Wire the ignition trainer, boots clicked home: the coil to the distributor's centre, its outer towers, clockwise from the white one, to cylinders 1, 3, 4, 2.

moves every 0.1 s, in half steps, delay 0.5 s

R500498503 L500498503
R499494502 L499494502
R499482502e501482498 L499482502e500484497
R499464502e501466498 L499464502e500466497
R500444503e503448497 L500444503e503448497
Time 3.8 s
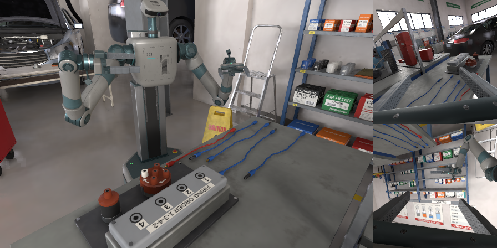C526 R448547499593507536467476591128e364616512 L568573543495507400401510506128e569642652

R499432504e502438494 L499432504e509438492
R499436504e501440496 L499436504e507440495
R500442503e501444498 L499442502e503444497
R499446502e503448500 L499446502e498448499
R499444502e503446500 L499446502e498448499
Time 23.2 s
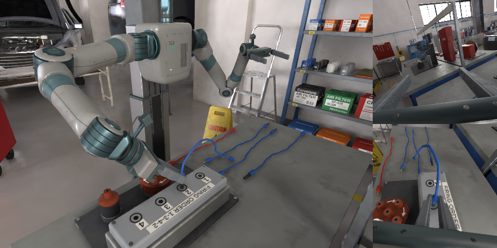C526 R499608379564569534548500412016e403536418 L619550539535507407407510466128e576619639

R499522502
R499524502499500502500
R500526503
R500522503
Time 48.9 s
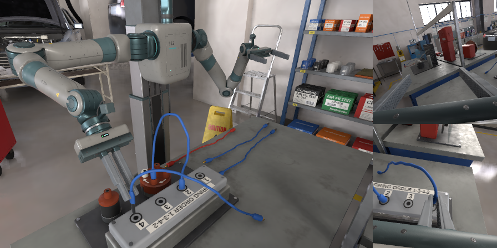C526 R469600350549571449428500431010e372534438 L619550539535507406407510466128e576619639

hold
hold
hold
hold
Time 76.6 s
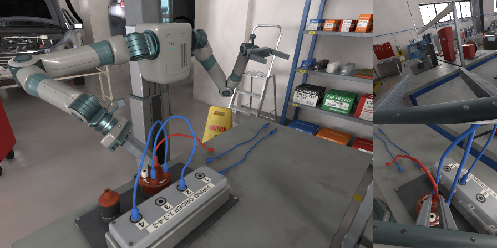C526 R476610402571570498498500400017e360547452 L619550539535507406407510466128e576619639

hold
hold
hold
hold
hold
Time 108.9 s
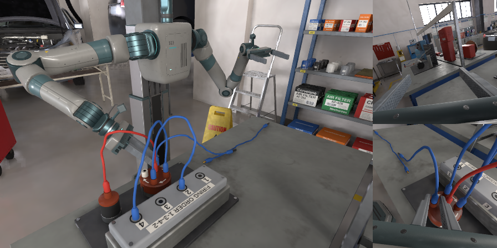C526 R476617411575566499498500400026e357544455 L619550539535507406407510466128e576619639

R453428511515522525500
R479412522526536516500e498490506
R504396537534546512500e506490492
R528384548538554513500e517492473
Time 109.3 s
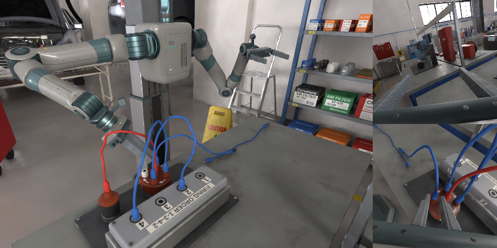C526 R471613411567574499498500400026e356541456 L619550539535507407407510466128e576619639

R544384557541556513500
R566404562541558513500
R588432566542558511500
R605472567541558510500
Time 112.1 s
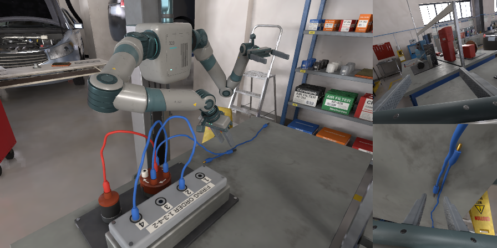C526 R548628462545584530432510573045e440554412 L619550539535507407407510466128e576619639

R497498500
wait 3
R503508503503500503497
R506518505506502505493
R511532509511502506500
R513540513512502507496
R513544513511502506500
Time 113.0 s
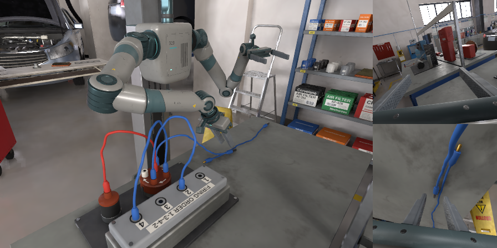C526 R548629462546584530433510573045e440554412 L619550539535507406406510466128e576619639

R511542512509502505500
R508536509e522516505
R505528507
hold
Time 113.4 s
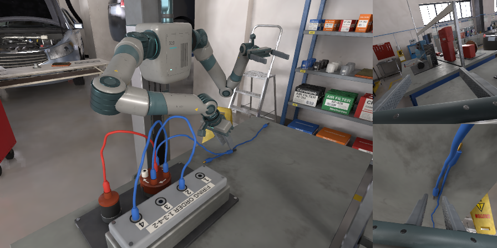C526 R550632462544584533433506574034e442556412 L619550539535507407407510466128e576619639

R500506503
hold
R499498502500500500467
R499498502
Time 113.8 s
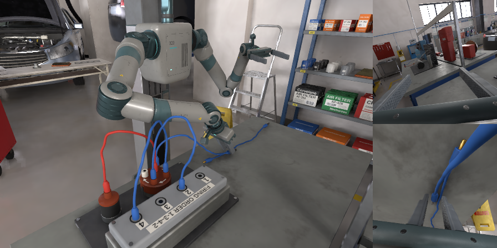C526 R552640464541583537434500575034e446560413 L619550539535507407406510466128e576619639

hold
hold
hold
hold
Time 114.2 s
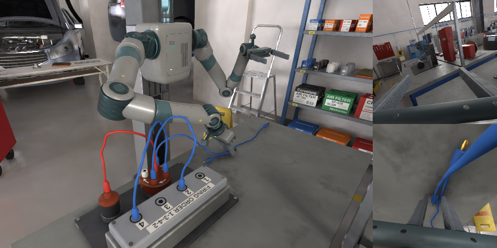C526 R552641464542583537434500575028e447561414 L619550539535507406407510466128e576619639

hold
R499478502
R498456499
R492440478496502505500
R482440452493504515500
R472436418488508524500
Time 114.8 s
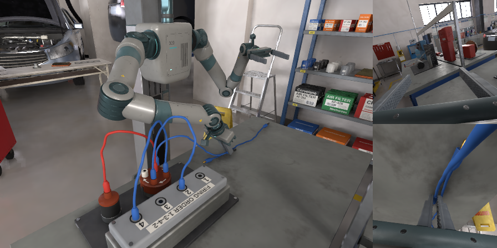C526 R552641464542583537434500575011e447561413 L619550539535507406406510466128e576619639

R465432391486510530500
R460428375483512533500e502426488
R457426369481510536500
R455428368480510538500
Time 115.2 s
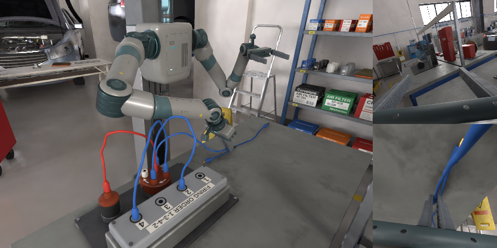C526 R552635463541584535434500576011e446558413 L619550539535507406406510466128e576619639

R454430370480512538500
R452434368481512536500
R450436369479512535500
R447440369479512535500e533452501 Le501498498
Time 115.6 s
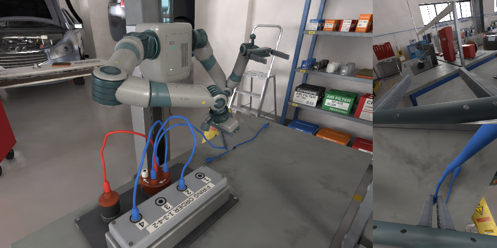C526 R546623444528592527439495579011e445548411 L619550539535507407407510466128e576619639

R444442372478512536500e537456502
R441446372480512538500e543456504
R439448373480510538500
R436452373480510538500
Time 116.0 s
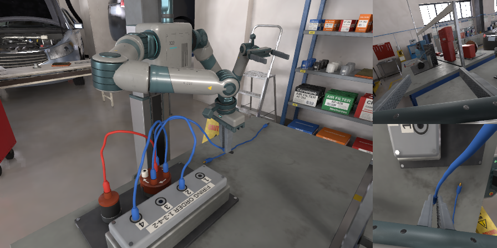C526 R538612422509598515446492584011e447538410 L619550539535507407407510466128e576619639

R435454374478510536500
R432458378478512536500
R426460378478512536500e552480509
R423462383480512538500e552484512
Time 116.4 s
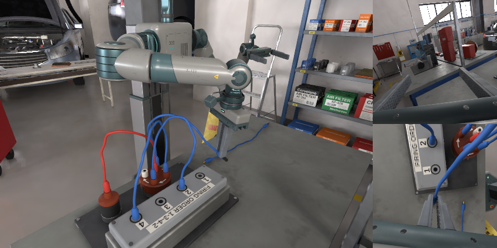C526 R529603400489599505454491588011e451530410 L619550539535507407407510466128e576619639

R416466388480510538500e550486512
R408474404478510536500
R400484426479508535500
R397500471481508533500
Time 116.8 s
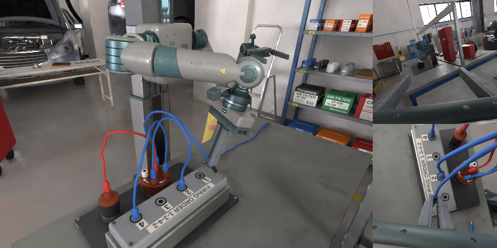C526 R518595379469595496462492592011e458526411 L619550539535507407407510466128e577619639

R400516512483508530500e459504493
R416532537484508526500e461498494
R435538542488508521500
R459538531494506513500
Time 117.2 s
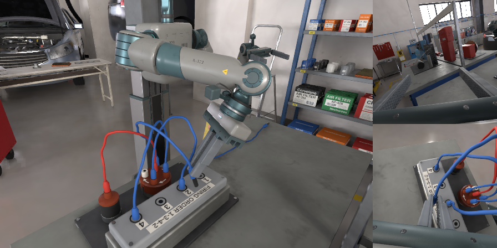C526 R504590361449585489470494595011e465523412 L619550539535507407407510466128e576619639

R478530518
R491518508
hold
R497502503
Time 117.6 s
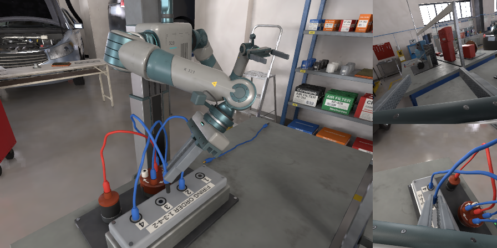C526 R488593361435574483474500597011e459523411 L618550539535507406406510466128e576619639

hold
hold
hold
R499500502
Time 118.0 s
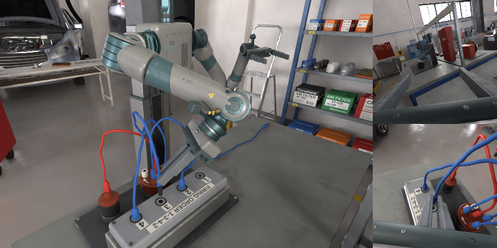C526 R484598364431571484477500597011e457525411 L619550539535507407406510466128e576619639

R497504503
R497510503
R497512500
R497514500499500502500
R497512500
R499514502
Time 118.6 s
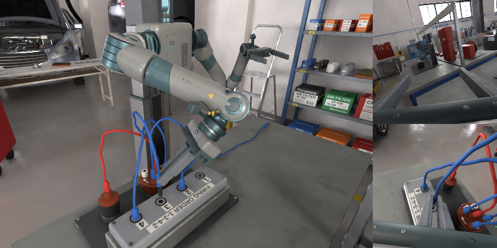C526 R484599364432571484477500597011e457525411 L619550539535507406406510466128e576619639

R499512502
R499514502
R497512500
R496514502
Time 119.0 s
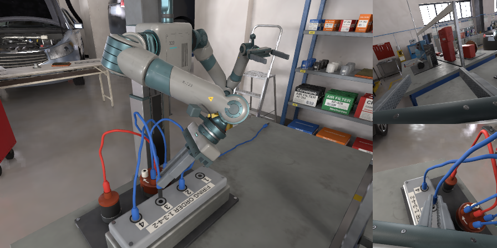C526 R484601364431571484477500597011e457526411 L619550539535507406406510466128e576619639

R496512502
R497514503
R499514502
R499514502
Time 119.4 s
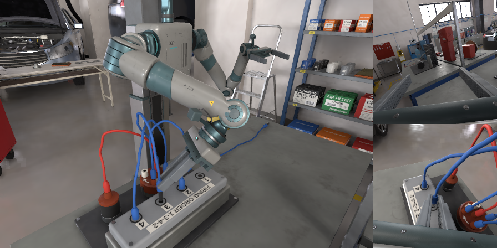C526 R484603365431571484477500597015e458528411 L619550539535507406407510466128e576619639

R499512502
R499512502
R499514502
R499518502
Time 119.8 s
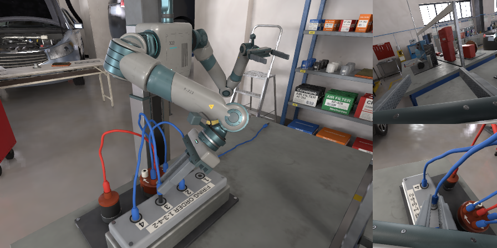C526 R484606365431571484477500597016e458529411 L619550539535507406407510466128e576619639

R499520502
R499520502500498500500
R499520502
R499522502
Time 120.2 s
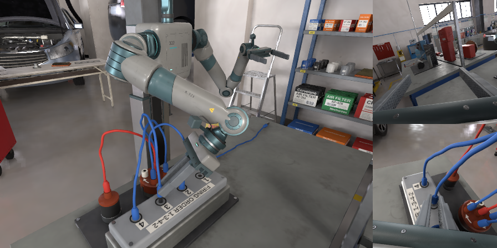C526 R484608365431570484477500597017e459531411 L619550539535507406407510466128e576619639

R497526500
R497530500501498498500
R496534502501500498500
R496532502
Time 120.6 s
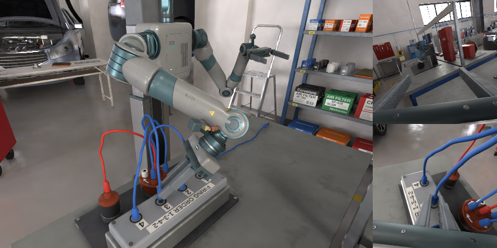C526 R484610365430570484477500597017e460532411 L619550539535507406406510466128e576619639

R496532502500498500500
R494532501500498500500
R498498499500500500500
hold
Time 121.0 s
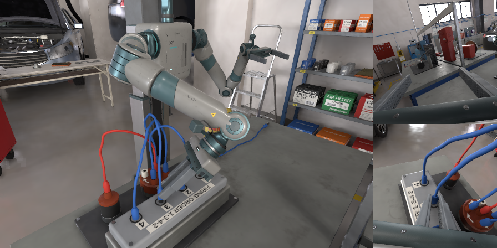C526 R485611365430569484477500597017e461533411 L619550540535507406406510466128e576619639

hold
hold
hold
hold
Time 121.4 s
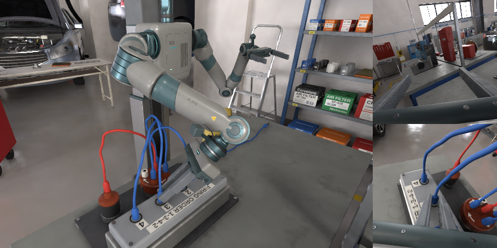C526 R485612365429569485478499598017e462535411 L619550540535507406406510466128e576619639

hold
R499498502
R499502502
R500506500
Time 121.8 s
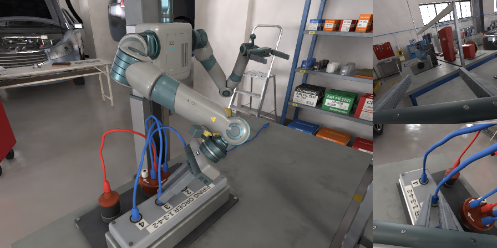C526 R485612364429570487480498598017e462534411 L619550539535507407407510466128e576619639

R500510500 L499500502
R500514500
R498518499
R498522499
R498526499
R498530499
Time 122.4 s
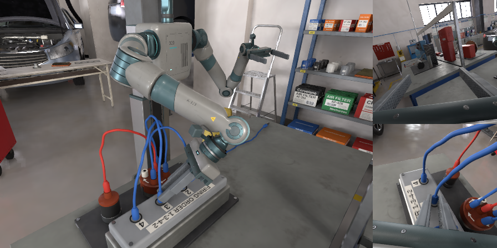C526 R485612364429570487480498598017e462534411 L619550539535507406407510466128e576619639

R500502497500500500500
R498502499501498498500
hold
hold
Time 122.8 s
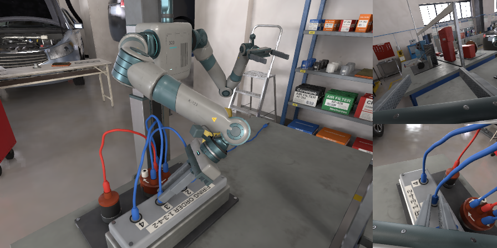C526 R485612365429569486480499598017e463535411 L619550540535507406406510466128e576619639

hold
hold
R499498502500500500500
hold
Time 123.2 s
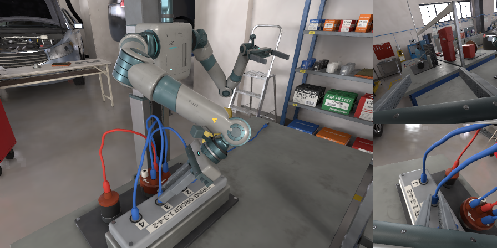C526 R485613364429569487480498598017e463536412 L619550539535507406406510466128e576619639

hold
hold
hold
R499498502500500500500
hold
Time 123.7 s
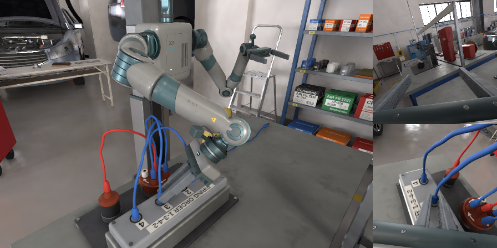C526 R485613364429569487480498598017e463535411 L619550539535507406407510466128e576619639

hold
hold
R499498502500500500510
R499498502500500500508
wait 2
R496498502499498502500
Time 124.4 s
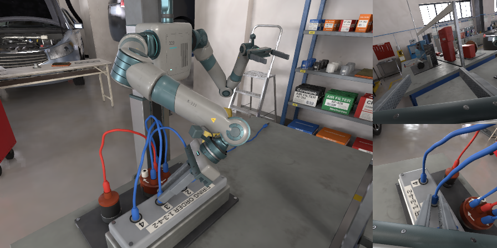C526 R485613364429570488481498598017e462535411 L619550539535507407407510466128e576619639

R496496502497494500500
R496494502496494502476
hold
R496496499497498500500
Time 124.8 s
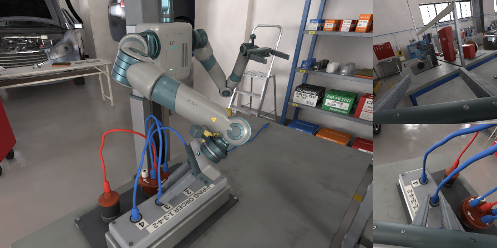C526 R485612364429570489481497598024e463535411 L619550539535507407407510466128e576619639

hold
hold
hold
hold
